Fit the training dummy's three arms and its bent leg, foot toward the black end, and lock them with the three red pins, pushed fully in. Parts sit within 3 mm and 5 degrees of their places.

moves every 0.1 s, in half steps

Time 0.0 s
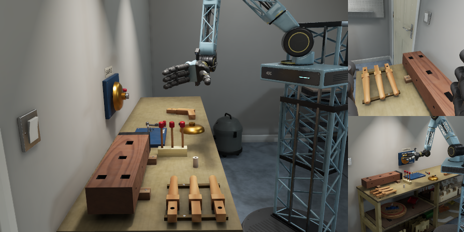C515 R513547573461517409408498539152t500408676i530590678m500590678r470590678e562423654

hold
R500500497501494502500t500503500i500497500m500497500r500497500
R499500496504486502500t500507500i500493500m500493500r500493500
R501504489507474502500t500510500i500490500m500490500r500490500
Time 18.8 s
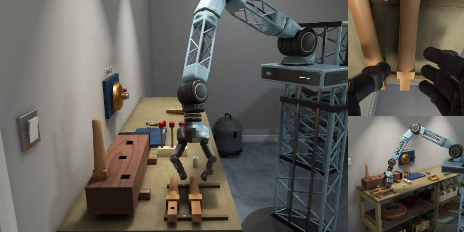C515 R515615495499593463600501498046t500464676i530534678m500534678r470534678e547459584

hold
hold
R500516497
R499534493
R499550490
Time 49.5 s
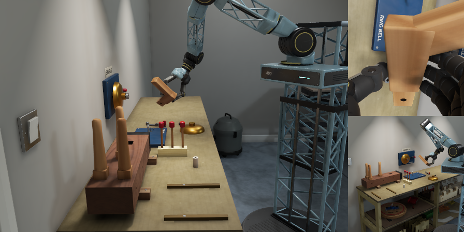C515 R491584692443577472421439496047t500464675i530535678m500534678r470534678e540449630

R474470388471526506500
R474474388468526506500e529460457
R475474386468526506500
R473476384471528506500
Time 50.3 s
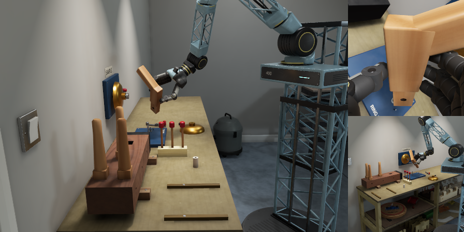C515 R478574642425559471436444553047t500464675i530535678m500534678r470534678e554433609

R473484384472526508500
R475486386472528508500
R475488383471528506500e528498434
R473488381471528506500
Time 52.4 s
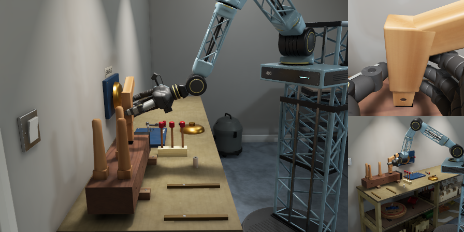C515 R456572558406535502502500600047t500464675i530535678m500535678r470534678e572444563

hold
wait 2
R500496503
hold
hold
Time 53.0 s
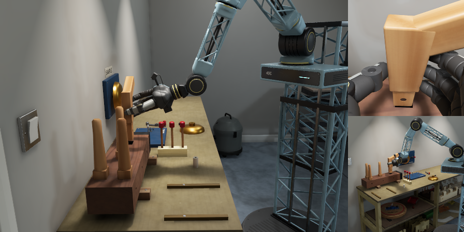C515 R456572559406535502502500600047t500464675i530535678m500535678r470534678e572444563

R502498499
R502500499i500482495
R500502500503502500500
R498506501504504502500
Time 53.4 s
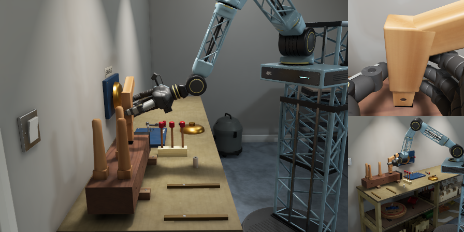C515 R456572559406535503503500600047t500464675i530535678m500535678r470534678e572445562

R498512501504504502500e503520479
R500516503503504503500
R500516503
R501516502
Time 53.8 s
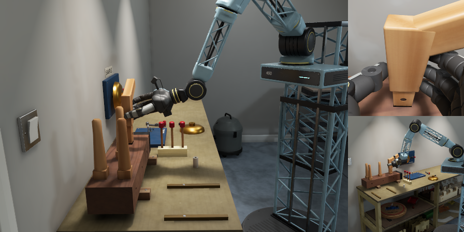C515 R456575559406533505505498600047t500464675i530535678m500535678r470534678e572449559

R501516502
R500514500
R500508500
hold
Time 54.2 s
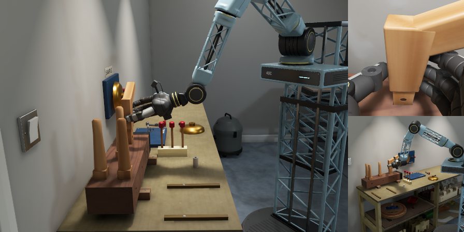C515 R456579559406533505505498600047t500464675i530535678m500535678r470534678e571451558

hold
R501510502
R501526502
R501544502
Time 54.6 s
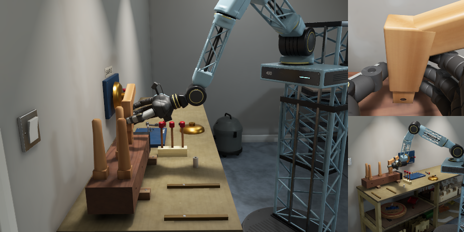C515 R456581559406533505505498600047t500464675i530535678m500534678r470534678e569454558

R501554502
R501554502
R501546502e487544485
R501532502e494532487
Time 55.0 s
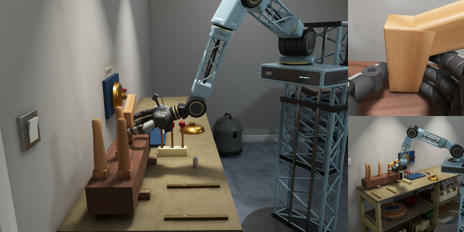C515 R456593559406533505505498600047t500464675i530535678m500535678r470534678e565463555

R501522502
hold
hold
R501508502t500526492i500489497m500483496r500489497
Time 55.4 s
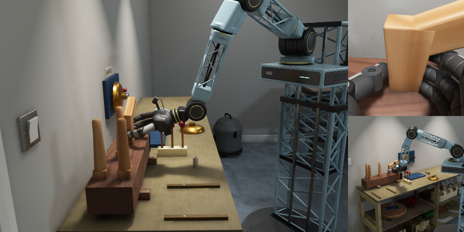C515 R456595559406533505505498600047t500464675i530535678m500535678r470534678e565466554

Rt500520497i500497501m500492500r500498501
Rt500494506i500528505m500516505r500534504
Rt500463507i500566494m500541504r500569493
Rt500445500i500579480m500546500r500580479
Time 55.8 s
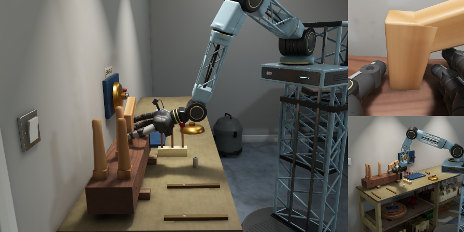C515 R456596559406533505505498600092t500446683i530580681m500562684r470583680e565466554

Rt500452495i500559475m500535496r500549481
Rt500474494i500525486m500520495r500517490
Rt500488496i500512491r500511491
Rt500493497m500505498
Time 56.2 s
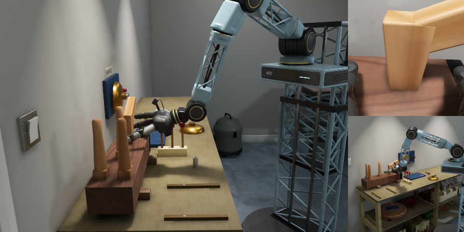C515 R456596559406533505505498600152t500410677i530622659m500589679r470620661e565466554

hold
R503498500t500500499m500499499
R518494500t500505500m500495500
R533490499t500508500m500492500
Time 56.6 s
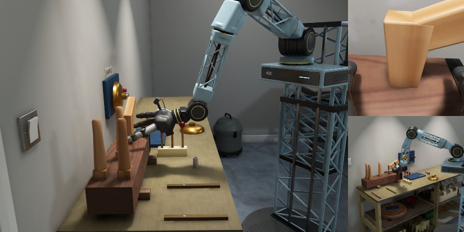C515 R458595559406533505505498600151t500411676i530624657m500586678r470624657e565465554

R536488499504496499500t500510500m500491500
R531490500510488497500t500510499m500490499
R538488505519480492500t500509499m500490499
R550480510528472490500t500507500m500490500
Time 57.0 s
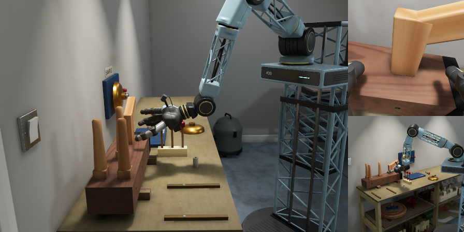C515 R466592559407537499494487599126t500423676i530624657m500573678r470624657e569460554

R561474514534466487500t500506500m500490500
R564476517537462485500t500506500m500489500e533440514
R558478522538462483500t500507499m500489500
R555478525540460485500t500508499m500489500
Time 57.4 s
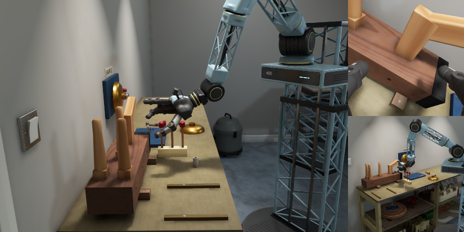C515 R480588563414549485465463586106t500430676i530624657m500560678r470624657e576447557

R549480530540460485500t500508500m500489500
R544482534538460483500t500508500m500489500
R537484534538460483500t500509500m500488500
R534486534538460483500t500509500m500488500
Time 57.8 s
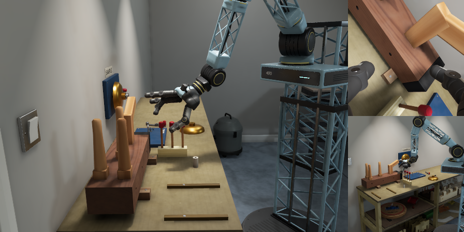C515 R490584569426563477438447558083t500439676i530624657m500546678r470624657e580435565

R531486537541460484500t500510500m500488500
R529488538541460484500t500509500m500489500e516454541
R525490539541460484500t500509500m500489500e513458544
R521492537538460483500t500510500m500495500e509460548
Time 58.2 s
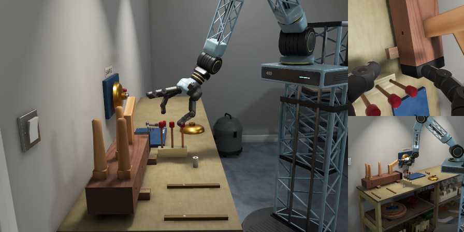C515 R497583577441578479419444518060t500450676i530624657m500533678r470624657e583425573

R519492539538460483500t500511500m500495500
R519492539540460482500t500512500m500497500
R522494536541460484500t500512500m500497500
R521496534540462485500t500512500
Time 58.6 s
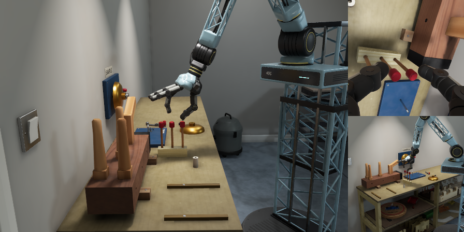C515 R502582586456589488414454477043t500463676i530624657m500529678r470624657e584418584

R516498526531470487500t500507498i500499501m500488497r500498502
R510498518524478491500t500501500i500500499m500499500r500500499
R509502516521480490500t500502500m500502501
R512502514521480490500i500501499r500501499
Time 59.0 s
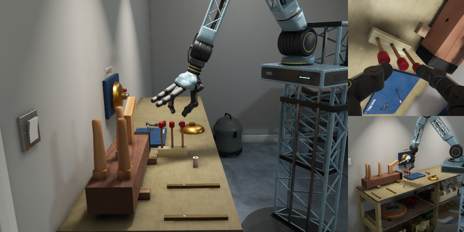C515 R504582590464593498418467454036t500467676i530621660m500527678r470621661e581414596

R513500518525474489500i500503497r500503497e472492573
R515504518531470487500i500503497m500501500r500503497e476500552
R516508513531468487500t500501500i500505496r500505496e478508529
R512512508528470487500i500503497e479512510
